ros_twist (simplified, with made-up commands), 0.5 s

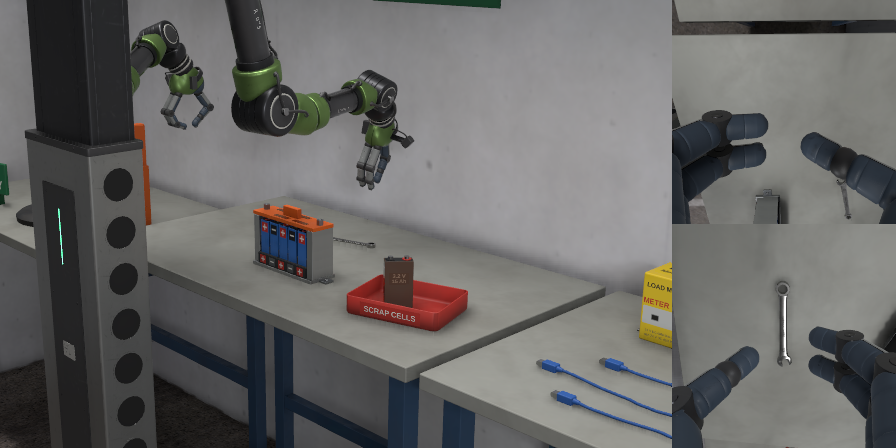R 561 -113 167, -5 17 -98, -95 -33 -1, 37, tips 0 -27 145, 12 27 147, -12 26 146. L 361 340 251, 0 0 -100, 99 -10 0, 22, tips 0 20 130, 12 -19 131, -12 -19 131. Base. Camera -1059 -1731 708, 66 70 -27, 73 -68 0

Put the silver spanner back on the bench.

finished: true
